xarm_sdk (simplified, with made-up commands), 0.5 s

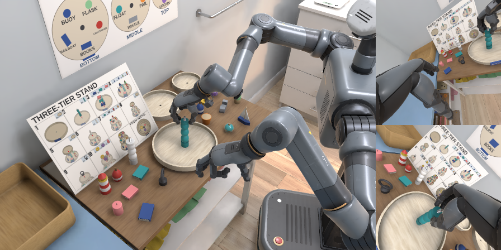R 600 123 148, -1 -1 -100, 100 -3 -1, 29, tips 17 23 123, 25 68 124, 6 69 124, -13 41 58. L 422 435 265, 0 0 -100, -100 0 0, 96, tips 17 13 122, 29 -106 123, 6 -107 125, -13 -40 67. Base. Camera 393 1018 970, 16 -72 -68, -98 -21 0
right.set_servo_cartesian([600.4, 122.8, 147.6, -179.4, 0.5, 88.0])
right.set_gripper_position(260)
right.move_thumb(16.8, 23.0, 123.3)
right.move_index(25.5, 68.4, 123.9)
right.move_middle(5.6, 69.3, 124.1)
right.move_ring(-13.4, 41.2, 57.6)
left.set_servo_cartesian([422.2, 434.8, 265.2, 180.0, -0.1, -90.0])
left.set_gripper_position(850)
left.move_thumb(16.8, 13.0, 121.8)
left.move_index(29.1, -106.0, 123.5)
left.move_middle(5.6, -107.0, 124.6)
left.move_ring(-13.1, -40.0, 66.9)
base.move(0.0, 0.0, 0.0)

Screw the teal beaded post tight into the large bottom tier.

right.set_servo_cartesian([598.6, 122.4, 148.3, -179.7, -0.5, 148.2])
right.set_gripper_position(273)
right.move_thumb(16.8, 23.3, 123.7)
right.move_index(25.5, 68.9, 123.9)
right.move_middle(5.6, 70.3, 124.1)
right.move_ring(-13.4, 40.7, 63.4)
left.set_servo_cartesian([422.2, 434.9, 264.8, 180.0, -0.1, -90.0])
left.move_thumb(16.9, 12.7, 121.9)
left.move_ring(-13.0, -40.0, 66.7)
